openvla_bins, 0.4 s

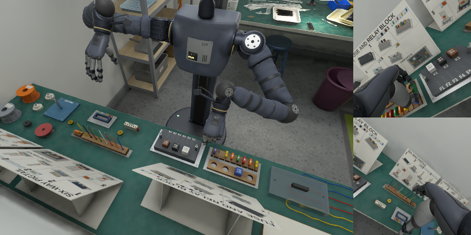R -280 -191 752, 1 62 79, -37 73 -57, 96, tips 15 -12 123, 21 106 124, 4 106 125, -13 107 122, -28 104 102. L 132 91 794, 2 61 79, 38 -73 56, 12, tips 15 -29 124, 15 -68 125, 7 -44 64, -10 -42 57, -21 -40 52. Base. Camera 796, -2 -62 -79

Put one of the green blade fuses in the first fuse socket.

128 128 128 128 128 128 255 128 128 128 128 128 128 128 128 128 128 128 128 128 128 128 86 125 149 128 128 128 0 128 128 128 128 128 128 128 128 127 128 127 127 128 127 127 128 128 128
